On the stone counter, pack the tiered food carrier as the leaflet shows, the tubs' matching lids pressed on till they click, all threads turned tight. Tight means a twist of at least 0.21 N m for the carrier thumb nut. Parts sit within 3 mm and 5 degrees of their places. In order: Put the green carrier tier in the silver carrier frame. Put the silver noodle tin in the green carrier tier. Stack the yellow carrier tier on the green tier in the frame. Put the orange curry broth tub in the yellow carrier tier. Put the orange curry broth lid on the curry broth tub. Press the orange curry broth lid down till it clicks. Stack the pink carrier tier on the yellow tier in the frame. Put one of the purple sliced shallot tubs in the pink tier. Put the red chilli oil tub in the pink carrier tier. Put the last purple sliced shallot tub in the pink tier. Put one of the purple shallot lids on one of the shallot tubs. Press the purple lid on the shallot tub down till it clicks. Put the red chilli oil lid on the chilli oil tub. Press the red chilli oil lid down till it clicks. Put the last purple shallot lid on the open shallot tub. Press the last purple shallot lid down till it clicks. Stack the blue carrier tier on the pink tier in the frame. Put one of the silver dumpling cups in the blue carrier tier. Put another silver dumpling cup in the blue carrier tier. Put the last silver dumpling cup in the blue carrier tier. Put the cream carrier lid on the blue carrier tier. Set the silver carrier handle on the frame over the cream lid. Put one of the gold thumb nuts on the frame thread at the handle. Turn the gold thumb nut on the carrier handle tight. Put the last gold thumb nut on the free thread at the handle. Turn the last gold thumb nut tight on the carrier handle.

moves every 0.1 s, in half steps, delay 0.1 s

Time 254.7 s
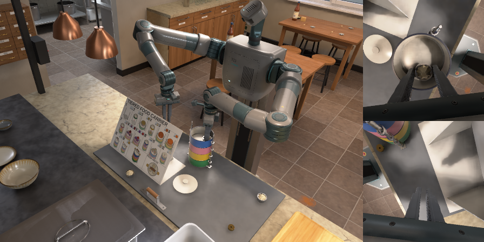C536 R491735564500600500404500472014e456632633 L544736527500600500523500597049e603665466

hold
L504470501
L504444501
Re501502494 L502424500500502500500e502446498
L499420496500504500500
L491414478500510500500
L484410455500518500500
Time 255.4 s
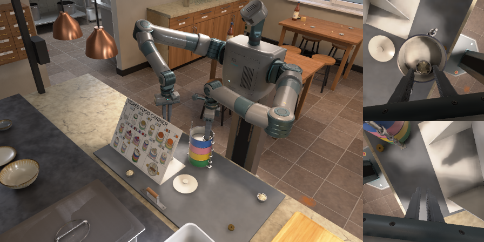C536 R491735564500600500404500472014e456632633 L544726527500600500524500597049e603658466

L497416425500524500500
L517430403500528500500
L549462392500530500500
L571492389500530500500
L588522396500530500500
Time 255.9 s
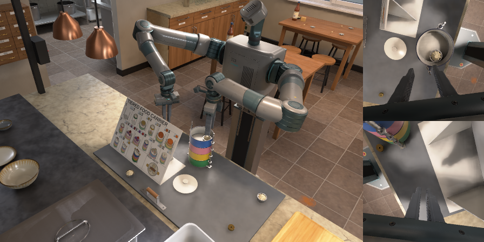C536 R491735564500600500404500472014e456632633 L544711513500600500539500592049e613650463

L597540403500530500505e633532476
L600552414498532500500e630532483
L601560420498532500504
L600564426498532500500
L602570428500530500503
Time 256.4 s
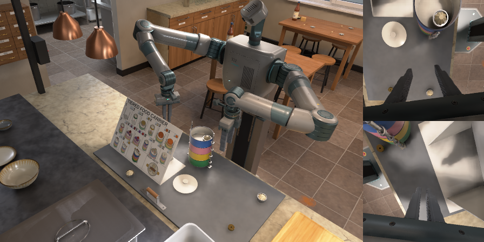C536 R491735564500600500404500472014e456632633 L563718492500600500559500581058e641656458

L601572432500530500500
L601576434500530500500
L600578438498530500500
L600582440498530498500
L599584444498530500500e601518529
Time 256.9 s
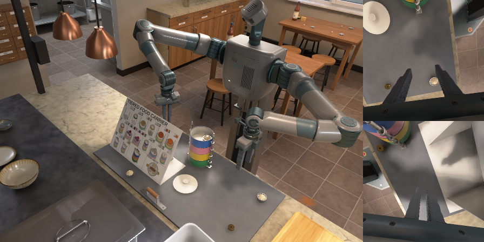C536 R491735564500600500404500472014e456632633 L584734478499600501575500567061e668664460

L597584446498530500500
L590582451498530500500
L580576455500528500500
L561564469500522500500
L542550478500516500500
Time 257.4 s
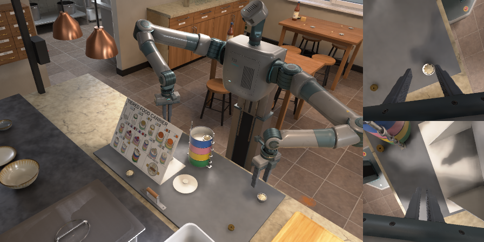C536 R491735564500600500404500472014e456632633 L603751467500600500587500549061e687668467

L522530491
hold
hold
hold
hold
